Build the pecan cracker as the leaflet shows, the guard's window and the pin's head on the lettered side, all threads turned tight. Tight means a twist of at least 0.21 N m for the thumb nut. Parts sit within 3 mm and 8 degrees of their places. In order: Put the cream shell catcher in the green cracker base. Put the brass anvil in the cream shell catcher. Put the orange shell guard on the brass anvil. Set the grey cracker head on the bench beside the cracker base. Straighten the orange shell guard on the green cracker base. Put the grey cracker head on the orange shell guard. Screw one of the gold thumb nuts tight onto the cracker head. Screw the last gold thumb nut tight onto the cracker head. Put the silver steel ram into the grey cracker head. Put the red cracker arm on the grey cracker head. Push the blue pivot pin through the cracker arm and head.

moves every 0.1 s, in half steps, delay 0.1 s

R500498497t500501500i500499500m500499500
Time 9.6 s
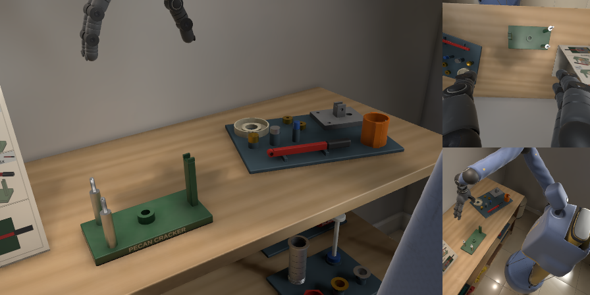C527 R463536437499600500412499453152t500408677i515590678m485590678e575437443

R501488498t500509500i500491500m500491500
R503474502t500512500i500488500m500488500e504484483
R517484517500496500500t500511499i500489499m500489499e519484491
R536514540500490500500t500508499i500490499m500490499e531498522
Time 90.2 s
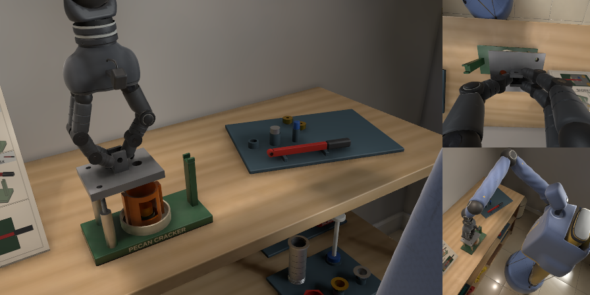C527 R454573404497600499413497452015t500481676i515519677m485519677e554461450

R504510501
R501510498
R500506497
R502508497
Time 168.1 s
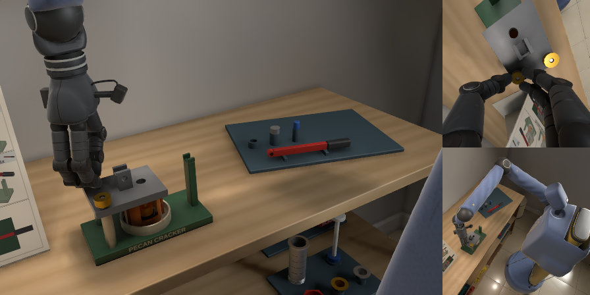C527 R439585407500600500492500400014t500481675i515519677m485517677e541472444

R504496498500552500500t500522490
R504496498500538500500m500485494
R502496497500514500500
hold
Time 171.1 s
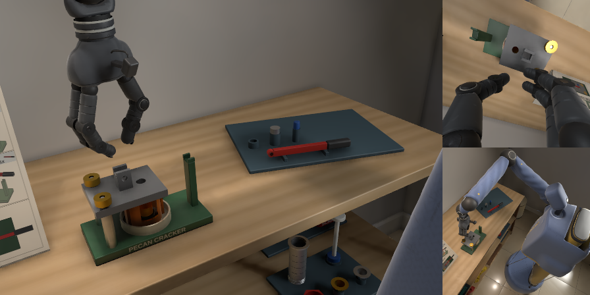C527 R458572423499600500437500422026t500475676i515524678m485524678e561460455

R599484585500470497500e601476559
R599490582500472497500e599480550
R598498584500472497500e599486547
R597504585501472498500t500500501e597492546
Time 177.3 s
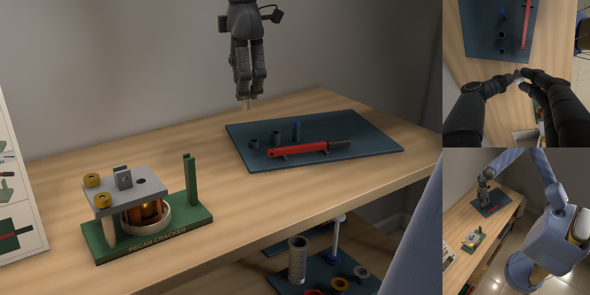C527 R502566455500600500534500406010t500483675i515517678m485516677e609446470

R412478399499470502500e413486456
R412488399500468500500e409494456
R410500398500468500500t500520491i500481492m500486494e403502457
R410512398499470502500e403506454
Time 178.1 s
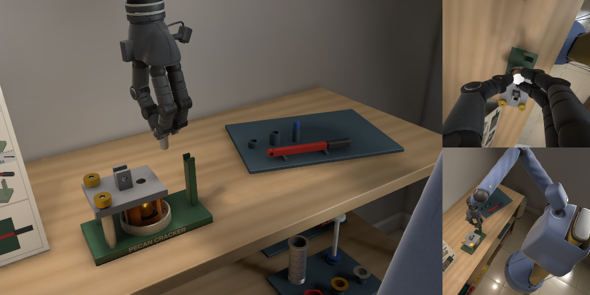C527 R464571413501600500572500431010t500483675i515517678m485516677e567446446

R458526451500484503500
R480528476
R495518494499498502500
hold
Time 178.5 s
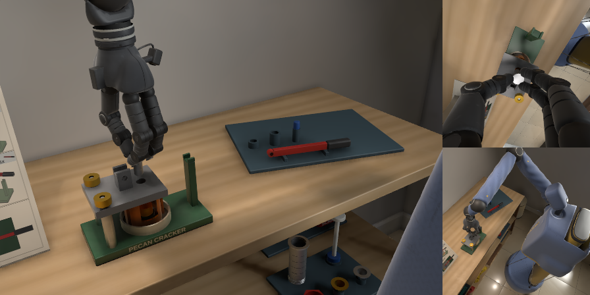C527 R459576408500600500576500435010t500483675i515517678m485516677e559450442

hold
hold
hold
hold
R501498498
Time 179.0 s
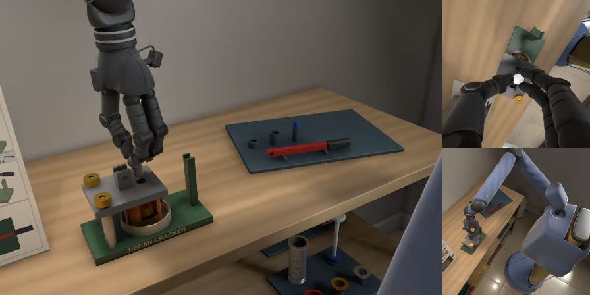C527 R459576408500600500576500435010t500483675i515517678m485516677e559450443

R503498500
hold
R501498498
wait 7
R500500497498500496500
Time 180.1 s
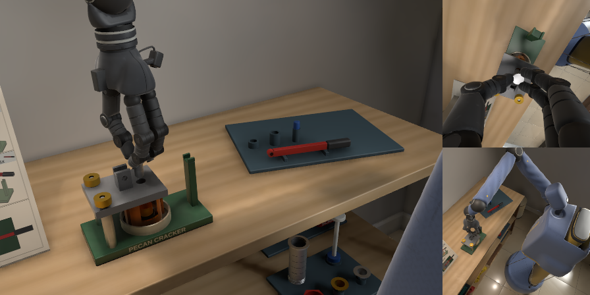C527 R460576408500600500576500435010t500483675i515517678m485516677e559450443

R499502494497500490500
R498506496497500493500
R500508497
R501508498
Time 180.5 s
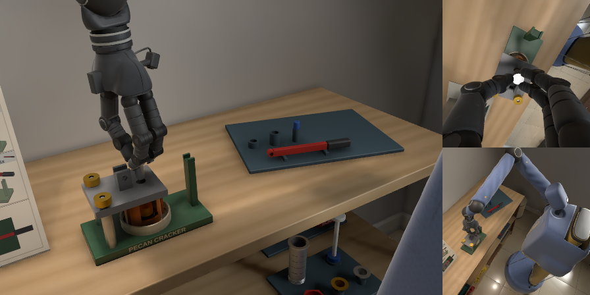C527 R459578408504600498576496435010t500483675i515517678m485516677e556451442

R501508498
R501510498
R501514498
R500518497
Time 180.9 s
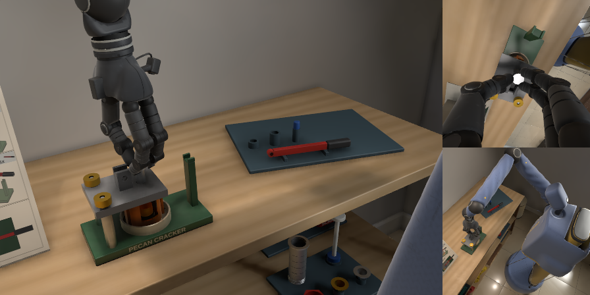C527 R460581408504600498576496435010t500483675i515517678m485516677e556453443

R500518497
R500518497
R500514497
R500508497
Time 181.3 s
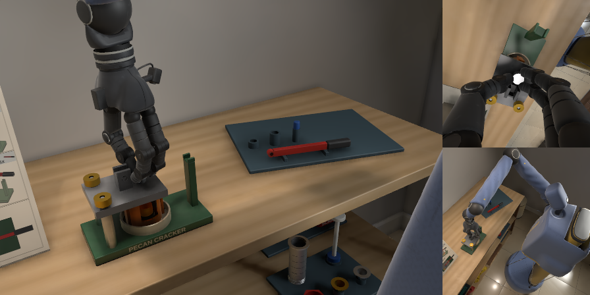C527 R460585408504600498576496435010t500483675i515517678m485516677e554455444

hold
hold
hold
R498496499t500510496i500490496m500492497
R498494499t500501500i500499500m500499500
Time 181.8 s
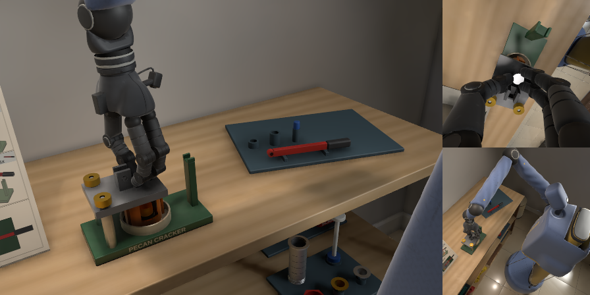C527 R460585408504600498576496435011t500483675i515517678m485516677e554456444

R500494497t500498500i500501500m500501500
R501492498t500497500i500502500m500502500
R501482498t500497499i500503499m500503499e503490492
R501472498i500503500m500503500
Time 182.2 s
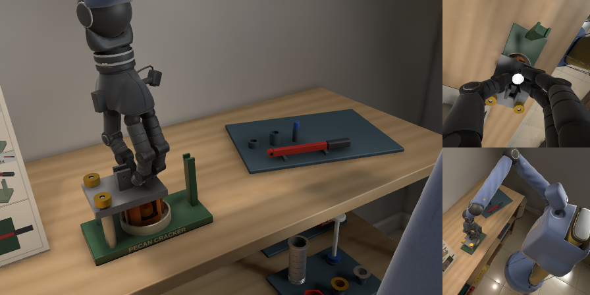C527 R460584408504600498576496435017t500480676i515519678m485519677e555454443

R501468498t500498500i500503500
R504466501t500498500m500502500
R519458511500504500500t500497501i500502500m500502500
R540454526500510500500
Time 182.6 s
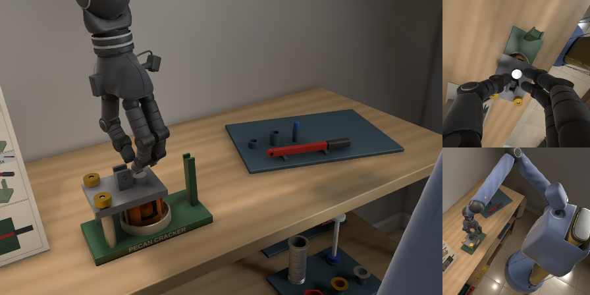C527 R461576409504600498575496434022t500477676i515522678m485521677e559450443

R571464548500516500500e572476543
R598478566500520500500m500501501e594482561
R609486574502524501500e605490569
R612492574502524501500e609496567
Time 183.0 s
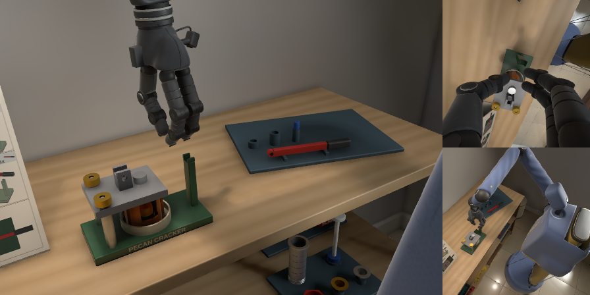C527 R483570425501600498563498422024t500476676i515523678m485523678e579445455

R612500574501524498500e610500563
R610508573501524498500e606506558
R606518572501524498500e603514555
R606528572501524498500e600520553
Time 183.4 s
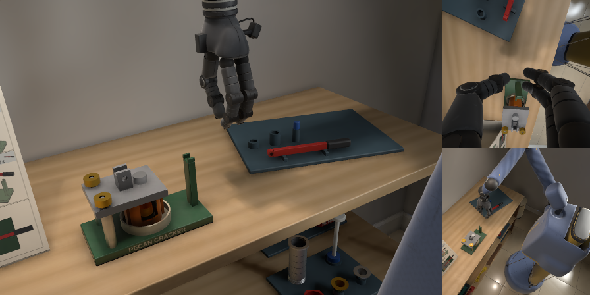C527 R505572439501600498549498413024t500476676i515523678m485523678e604446468

R603538570503524500500e598526549
R604546568503522500500e594532547
R600552566501522498500e592538543
R597552563501522498500e588540538
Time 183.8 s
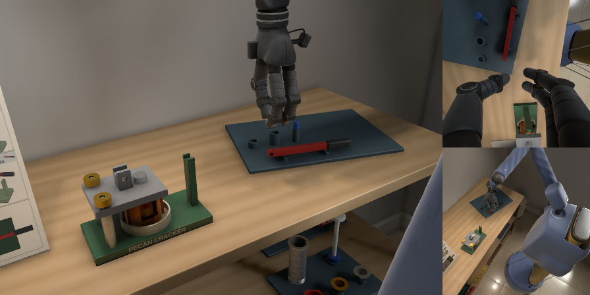C527 R528583455500600499533499406024t500476676i515523678m485523678e627453479

R589550558503520500500e582540533
R574544547503516500500e568536528
R547542531501510498500e537532521
R521536512501506498500
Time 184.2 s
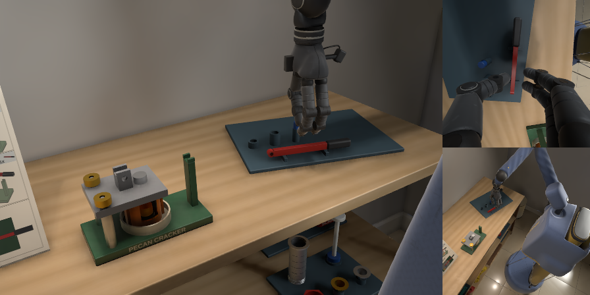C527 R544594466499600499521499402024t500476676i515523678m485523678e641461485

R504518501
R500502497
hold
hold
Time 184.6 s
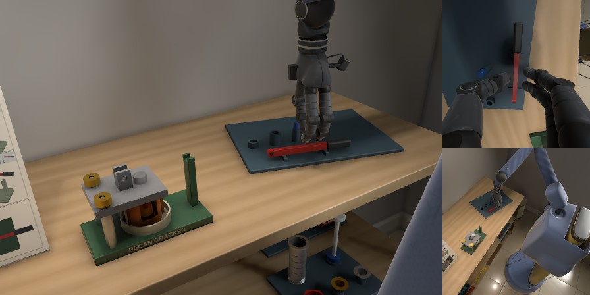C527 R545596466500600500520500402024t500476676i515523678m485523678e641462485

hold
hold
R497498498
R495496497
hold
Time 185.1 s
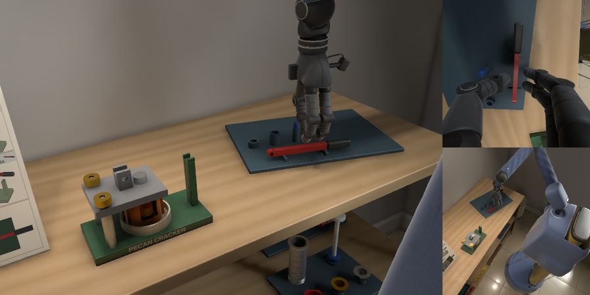C527 R545596467500600500520500402024t500476676i515523678m485523678e641462485

hold
hold
hold
R500498497
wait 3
R500510497
R500522500
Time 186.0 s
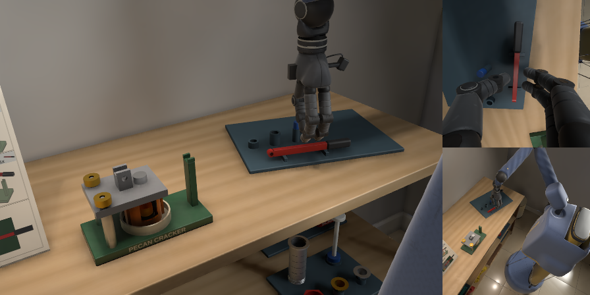C527 R545597466500600500520500402024t500476676i515523678m485523678e641463486

R500528500
R498530499
R500528497
R501522496
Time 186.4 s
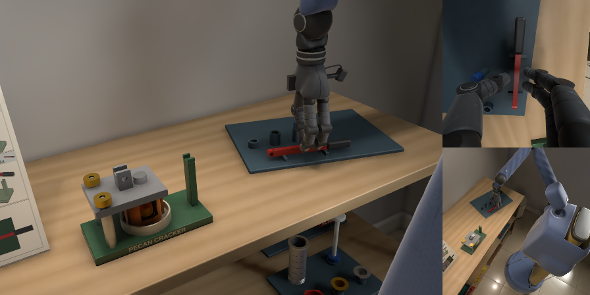C527 R545604467500600499520499402024t500476676i515523678m485523678e639467489

R500510497
hold
R500498497
hold
Rt500503501i500496500m500495500
Rt500504501i500495500m500494500
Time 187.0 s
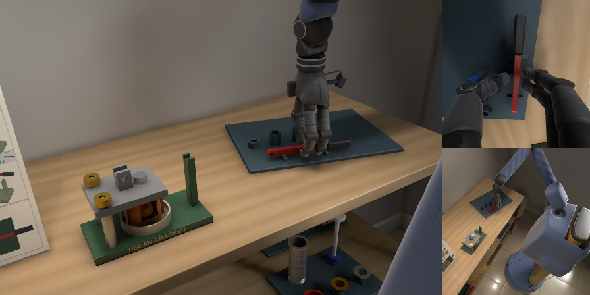C527 R545606467500600500520500402023t500476676i515523678m485522678e638468489

Rt500505500i500495500m500494500
Rt500506500i500495500m500494500
Rt500506500i500495500m500494500
Rt500505500i500495500m500494500
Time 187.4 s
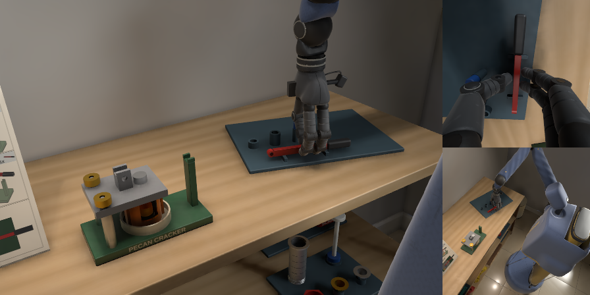C527 R545606467500600500520500402012t500482677i515517678m485516679e638468489

Rt500501500i500495500m500499500
Rt500506498i500497499m500495498
Rt500515493i500490495m500488494
Rt500525488i500483492m500481491
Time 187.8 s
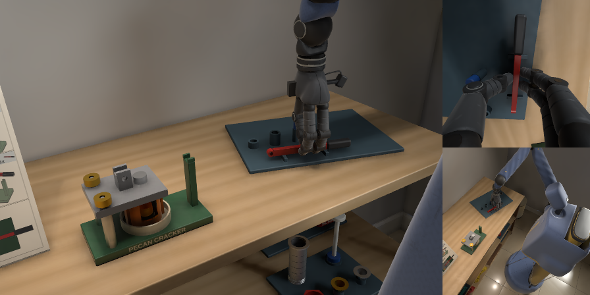C527 R545606467500600500520500402007t500484677i515514678m485514679e638468489

R500496497t500526486i500481491m500479490
R500484497e505488493
R496468495t500525487
R483446486502498501500
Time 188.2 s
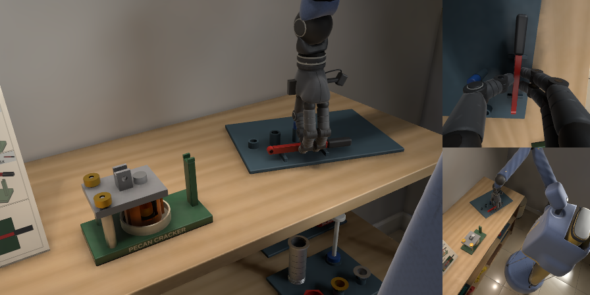C527 R544603467500600500520500402006t500486676i515514678m485513678e639466488

R465432473500496500500
R439426455501492498500e455456471
R418428440501490498500e429454465
R406428429500488500500e420456461
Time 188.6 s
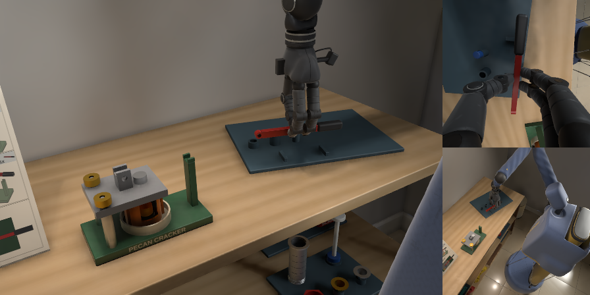C527 R530586456500600501527501404005t500486676i515514678m485513678e629456481

R404428428500488500500e420460461
R403434427500488500500e417466458
R399444424499488502500e411472457
R394460421499488502500e403482457
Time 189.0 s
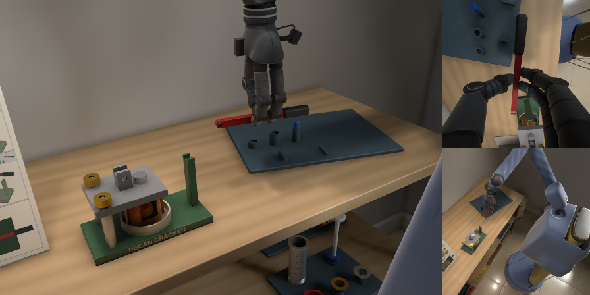C527 R511574442500600501534501406005t500486676i515514678m485513678e609447471

R391474418499486502500e397490455
R391488418499486502500e391500453
R392496417499488502500e392506451
R399502424499488502500
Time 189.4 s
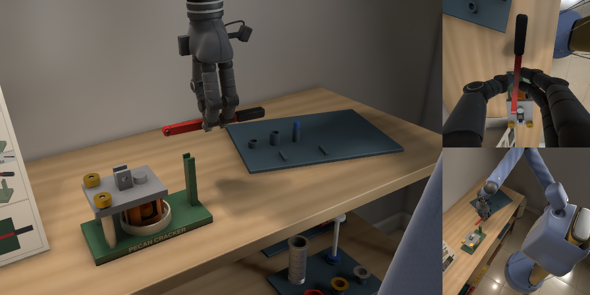C527 R486571424500600500543500410005t500486676i515514678m485513678e585446459

R414506435500488503500
R445516456
R473526479
R493518493499498502500
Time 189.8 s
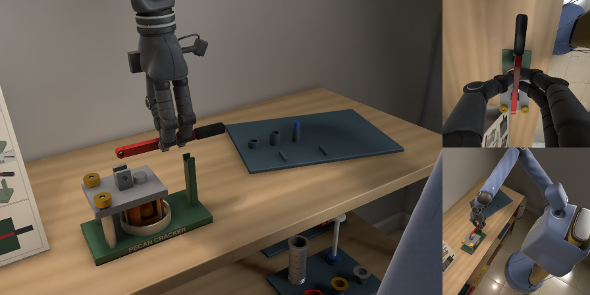C527 R473574415500600500548500412005t500486676i515514678m485513678e571449453

hold
hold
hold
hold
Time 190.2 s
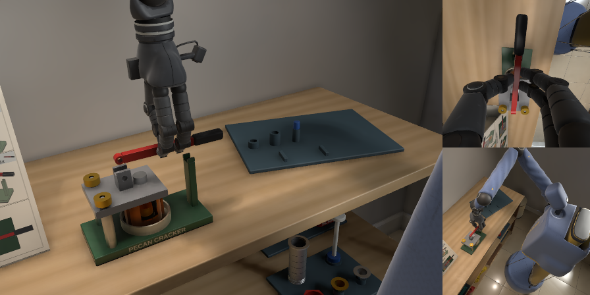C527 R473575414499600500549500413005t500486676i515514678m485513678e571450454

hold
hold
R501500498
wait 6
Rt500524488i500480491
hold
R501496498500500497500
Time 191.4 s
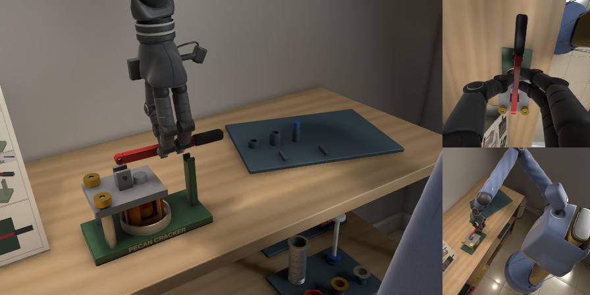C527 R473575415499600500549500413005t500486676i515514678m485513678e571450454

R502496501497498490500
R500498500495496489500
R498504499
R501508498
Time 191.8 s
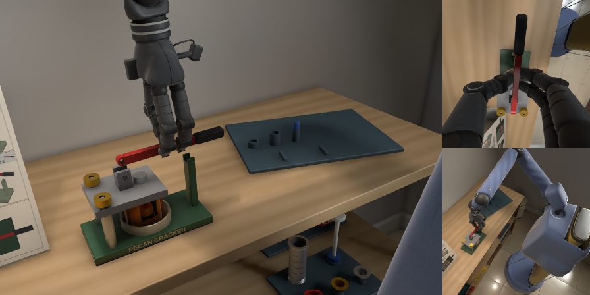C527 R473576415504600497551495414005t500486676i515514678m485513678e569451453

R501508498
R500510497e494504498
R500514497
R500518497
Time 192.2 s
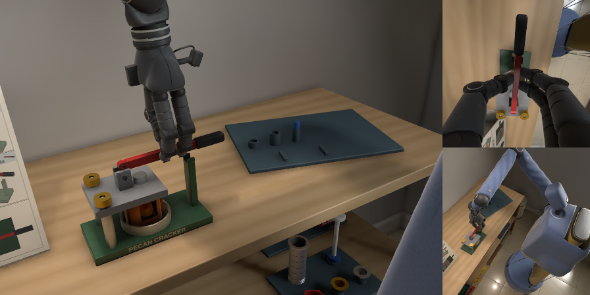C527 R473579415504600497550495414005t500486676i515514678m485513678e568451453

R500522497
R500518497
R496508495
R495500494
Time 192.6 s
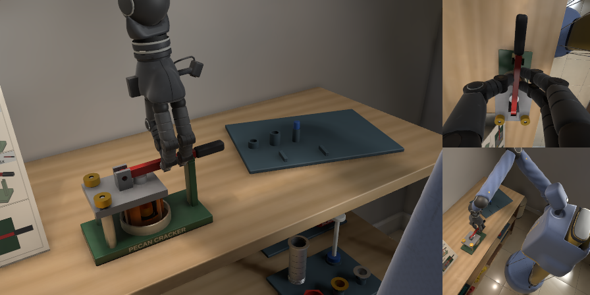C527 R473583415504600497550495414005t500486676i515514678m485513678e566454454

hold
hold
R500496497t500519491i500484493m500483493
R500494497t500508497i500494498m500493498
R500492497t500499500i500501500m500501500
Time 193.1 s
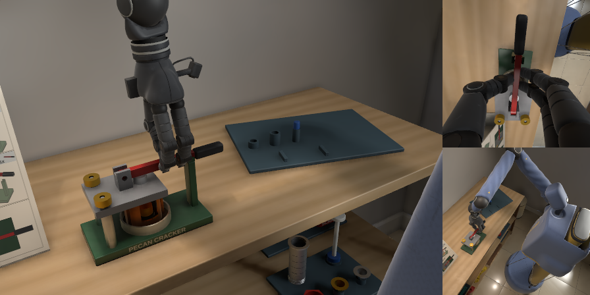C527 R473582415504600497550495414006t500485676i515514678m485514678e566454454

R500490497t500498500i500502500m500502500
R500482497t500497500i500503500m500503500
R503470502499502502500t500497499i500504499m500504499
R518458515495510507500t500494500i500506500m500506500
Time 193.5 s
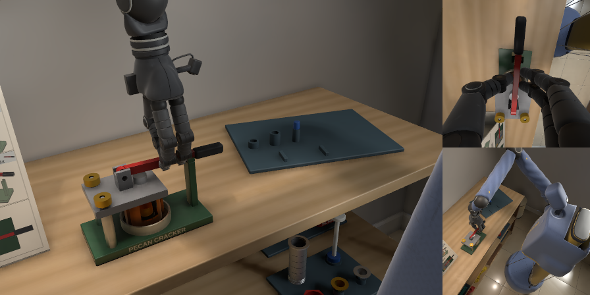C527 R473580415504600497550495414012t500482677i515517678m485516679e568452454

R537456531491516513500i500504500m500505500e586494558
R552468544486522517500e613500572
R559482549485526518500i500501500e625518586
R560490547483528520500e631538592
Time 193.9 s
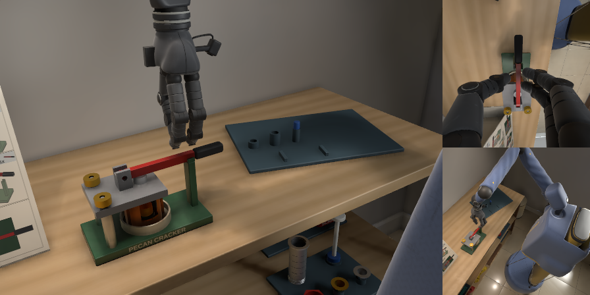C527 R481572422493599490539493408022t500477677i515521678m485521678e591452468

R559492549483528520500
R559494549483526520500
R557494548483526520500
R559496549485528521500e643560557
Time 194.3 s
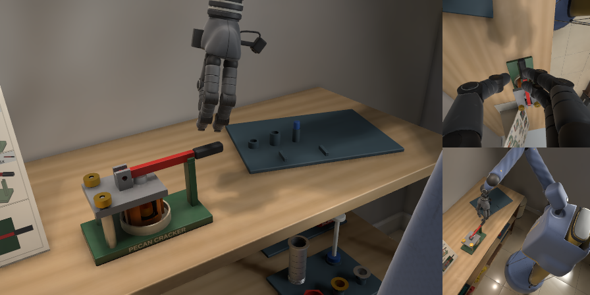C527 R494571433474595481520486403022t500477677i515522678m485522678e621463485

R560500547487528522500e649562546
R561502548487528522500e649570539
R560504550487528522500e650576530
R560510550490528525500e650580520
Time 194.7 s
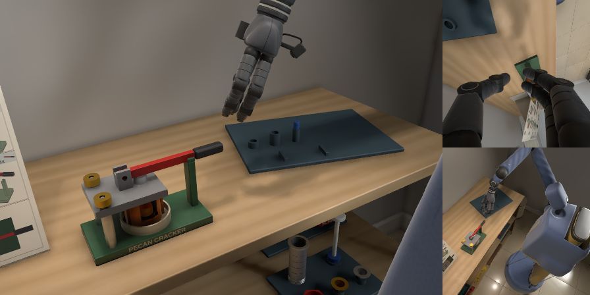C527 R509571446452585480500477403022t500477677i515522678m485522678e653477493

R561516548492528526500e648586509
R563518549492528526500e650590498
R562522551493530527500e647596489
R563528549495530528500e647600479
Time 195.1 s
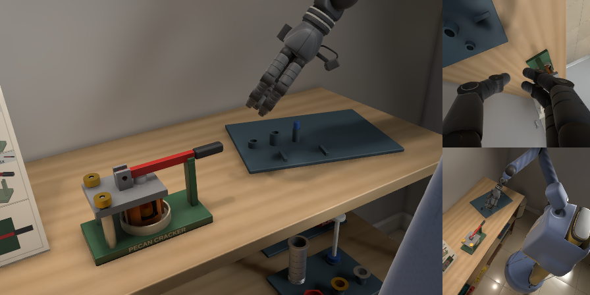C527 R520574457435574487486471405023t500477677i515522678m485522678e685495492

R563532549496530529500e641604467
R563534549499530529500e638608457
R565540550501530530500e631610446
R565540550500532532500
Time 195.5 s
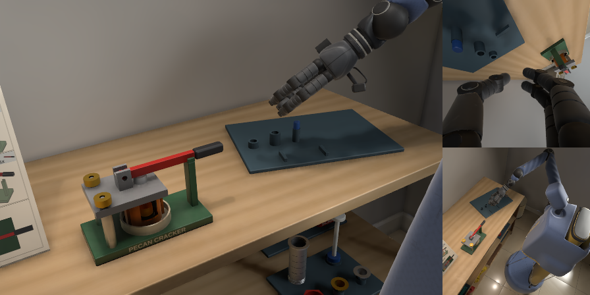C527 R534581469419558502472464411023t500477677i515522678m485522678e713517484

R563542549500532532500
R563544549501532530500e603588426
R552542544502528526500e577568439
R532540525500516517500
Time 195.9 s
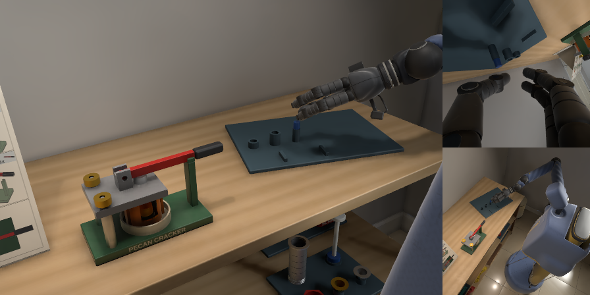C527 R550592482411538525459456420023t500477677i515522678m485522678e733535470

R512532511501508508500
hold
R500502497
hold
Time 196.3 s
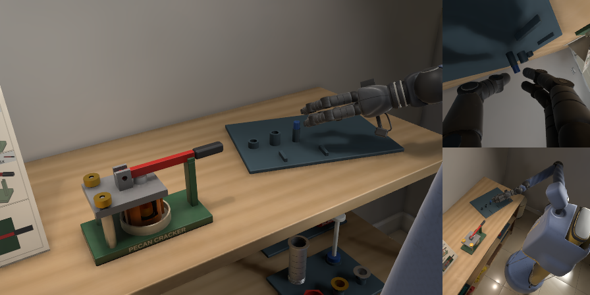C527 R552596484410534528458455421023t500477677i515522678m485522678e735539468

hold
hold
R497496498
R495496497
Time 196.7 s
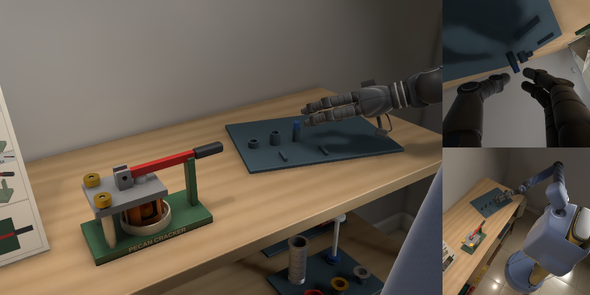C527 R552596484410534528458455421023t500477677i515522678m485522678e735539468

R495496497
hold
hold
R500496497
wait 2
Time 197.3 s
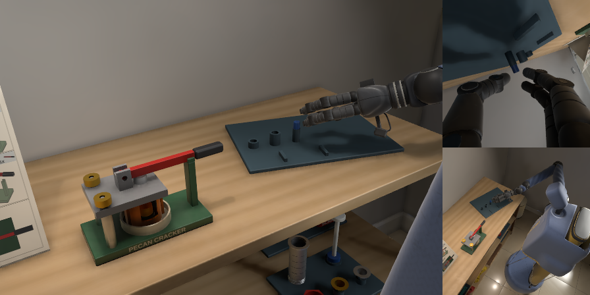C527 R551596483410534528458455421023t500477677i515522678m485522678e735539469

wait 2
R492502504
R484508508
R477510508
R475510507
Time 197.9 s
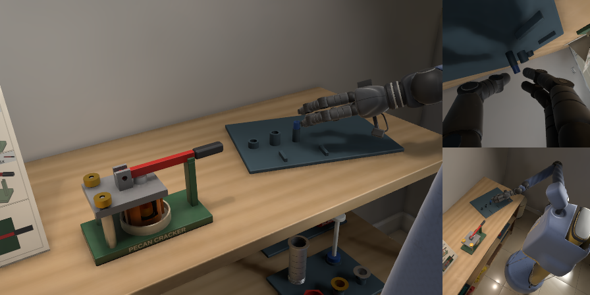C527 R549597485410534528458455421023t500477677i515522678m485522678e731539472

R477508506
R479504502
R487500498
R497498498500500500500
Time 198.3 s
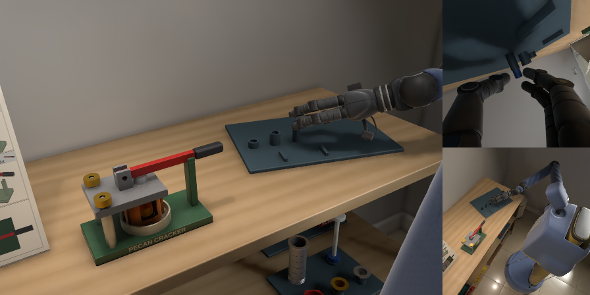C527 R544599487410534528458455421023t500477677i515522678m485522678e727540476

R500498497
hold
hold
hold
R501498498
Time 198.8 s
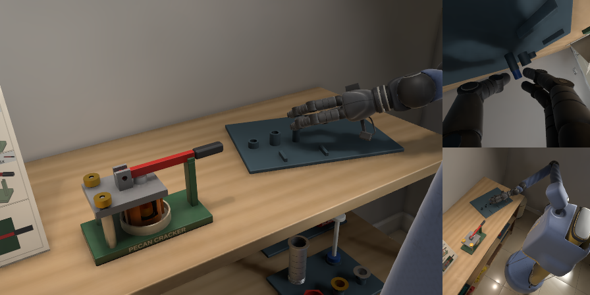C527 R544599487410534528458454421023t500477677i515522678m485522678e727540476

hold
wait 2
Rt500509500i500487497m500512500
hold
Rt500508500i500487497m500513501
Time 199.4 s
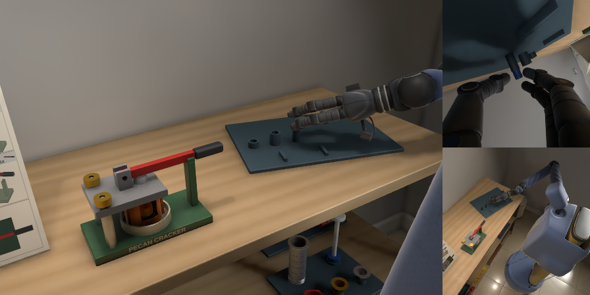C527 R544599487410534528458454421019t500481677i515517677m485527678e727540475

Ri500486496m500514500
Rt500504500m500514500
Rt500506498i500487495m500513499
Rt500508497m500510499
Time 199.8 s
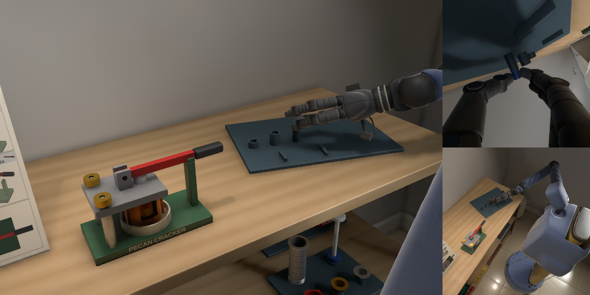C527 R544599486410534528458454421023t500484678i515514677m485545679e727540475

R500498500t500510496
Rt500511495m500503500
Rt500512494
hold
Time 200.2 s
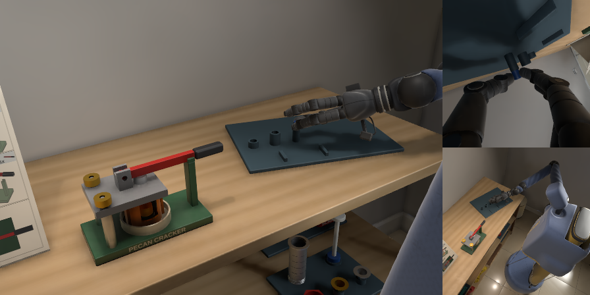C527 R544599487410534528458454421024t500486677i515515677m485551678e727540475

hold
hold
hold
Re509516491
